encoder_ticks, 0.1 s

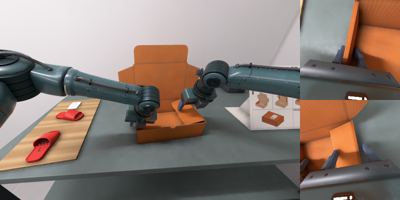R joints 111 44 -101 106 80 -72 55, 539 -164 86, 50 7 -86, 17 -99 2, 76. L joints 112 15 -111 102 80 -86 92, 492 69 25, 44 29 -85, 17 -96 -23, 33. Torso joints 247. Base. Head 1 30. Camera 118 2 360, 87 2 -49, 2 -100 0
3312,2550,896,3258,2963,1234,2673,76,3322,2215,787,3206,2960,1066,3100,33,247,0,0,2048,2061,2387

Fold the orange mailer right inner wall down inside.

3309,2542,877,3263,2949,1248,2688,70,3314,2211,775,3210,2945,1073,3110,32,246,0,0,2048,2061,2387
